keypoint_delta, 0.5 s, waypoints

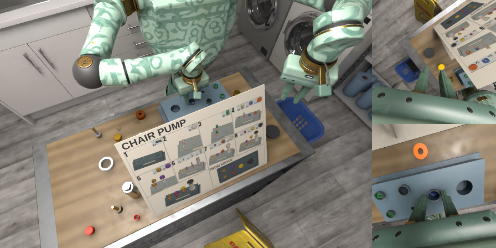R 3 648 469, 0 100 0, -91 0 -41, 33. L 279 473 345, -1 100 0, -93 -1 36, 24. Base. Camera 729, -3 87 49, 100 3 0

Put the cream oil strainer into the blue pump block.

R463477475507501494492501507 L500500500 B500500500
